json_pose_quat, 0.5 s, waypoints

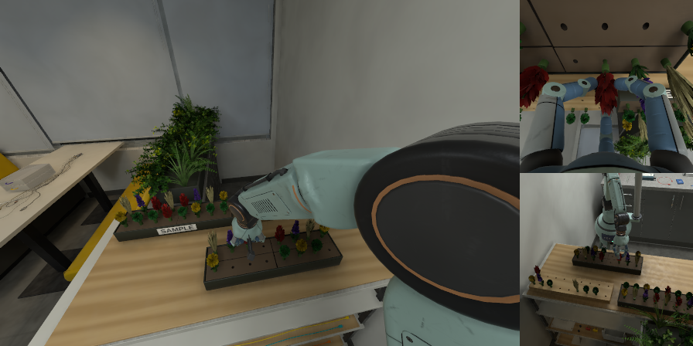R 457 161 137, 33 0 -94, 49 86 17, 29, tips 0 -23 145, 19 11 145, -20 11 145. Base. Camera 60 193 660, 83 -16 -54, -19 -98 0
{"arm": {"position": [0.457, 0.161, 0.137], "rotation": [0.163, 0.265, 0.949, 0.046], "gripper": 0.029, "thumb": [0.000, -0.023, 0.145], "index": [0.019, 0.011, 0.145], "middle": [-0.020, 0.011, 0.145]}, "base": [0.000, 0.000, 0.000]}

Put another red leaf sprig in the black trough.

{"arm": {"position": [0.457, 0.161, 0.118], "gripper": 0.014, "thumb": [0.000, -0.021, 0.144], "index": [0.015, 0.009, 0.143], "middle": [-0.017, 0.009, 0.144]}}
